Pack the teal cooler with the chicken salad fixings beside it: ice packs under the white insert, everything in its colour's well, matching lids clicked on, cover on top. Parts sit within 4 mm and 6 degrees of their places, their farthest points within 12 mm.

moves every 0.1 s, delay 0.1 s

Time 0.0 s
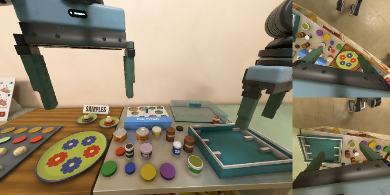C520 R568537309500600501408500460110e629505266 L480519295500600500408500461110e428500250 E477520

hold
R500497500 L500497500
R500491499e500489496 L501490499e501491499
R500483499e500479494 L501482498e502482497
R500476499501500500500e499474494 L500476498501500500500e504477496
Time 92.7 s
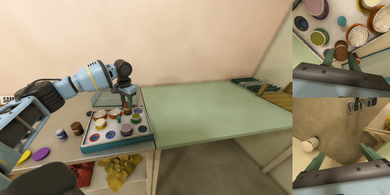C532 R607532231500600501413500549110e606497155 L474593373500600500418500558041e413550327 E530532

L500507500
hold
hold
L500500500500500500515
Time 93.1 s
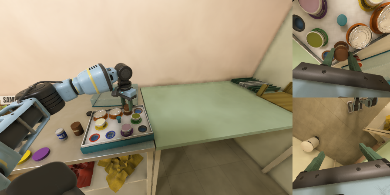C532 R607532231500600501413500549110e606497155 L474597373500600500418500558041e412552327 E530532

hold
hold
hold
L500498500
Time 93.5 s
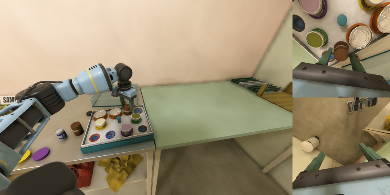C532 R607532231500600501413500549110e606497155 L474597373500600500418500558056e412552327 E530532

L500489500
L497479498
L486473493
L473473487e475489490
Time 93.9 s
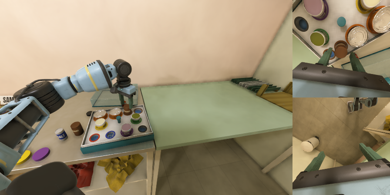C532 R607532231500600501413500549110e606497155 L472589371500600500418500558056e410549327 E530532

L462484482e464492484
L456497479
L454506477
L455507478
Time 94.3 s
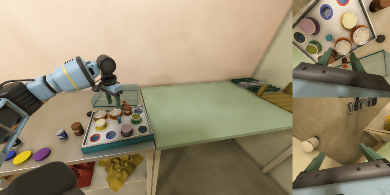C532 R607533231500600501413500549110e607498155 L454587363500600500418500558056e393548318 E530532

L455507478
L454507478
L454508478
L454509478
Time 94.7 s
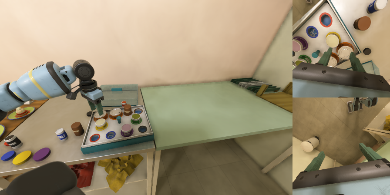C532 R607533231500600501413500549110e607498155 L436589354500600500418500558056e380549307 E530532

L456509478
L459510480
L469510484e482500471
L480509490e490502482
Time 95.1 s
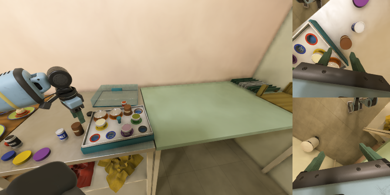C532 R607533231500600501413500549110e607498155 L418594345500600500418500557056e367547290 E530532

L490505496
hold
L500501500
hold
hold
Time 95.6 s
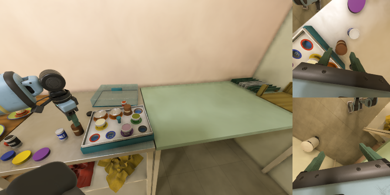C532 R607533231500600501413500549110e606497155 L414595343500600500418500558056e364548285 E530532

hold
L500509500
L500519500
L500520500
L500515500
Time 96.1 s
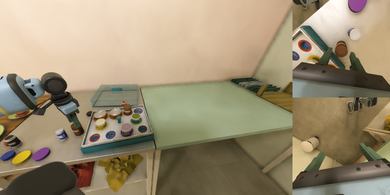C532 R607533231500600501413500549110e606497155 L414600343500600500418500558056e364548284 E530532

L500508500
L500503500
hold
hold
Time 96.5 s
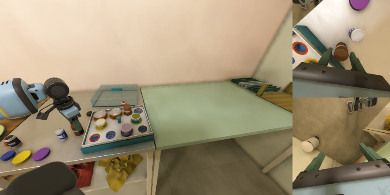C532 R607533231500600501413500549110e606497155 L414603343500600500418500558056e364548284 E530532

L500500500500500500482
hold
hold
hold
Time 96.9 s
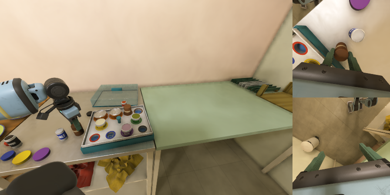C532 R607533231500600501413500549110e606497155 L414604343500600500418500558041e364548284 E530532

L500498500
L501489500
L503477501
L510465504
L518459508
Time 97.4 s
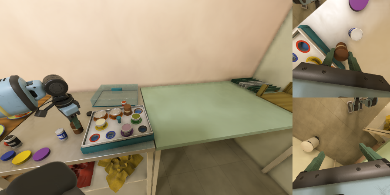C532 R607533231500600501413500549110e606497155 L415599344500600500418500558041e364547285 E530532

L529465513
L539475517
L544484520
L547490521
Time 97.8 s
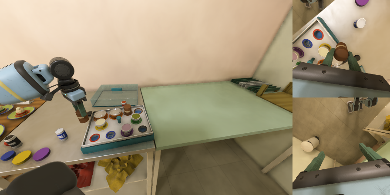C532 R607533231500600501413500549110e606497155 L427584349500600500418500558041e372548297 E530532

L547493520e535497536
L548493520e537496533
L547492521e540495531
L547493521
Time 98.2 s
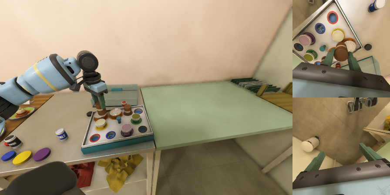C532 R607533231500600501413500549110e607498155 L447580358500600500418500558041e388547314 E530532

L548492521
L548493521
L548493521
L547495520e547488515
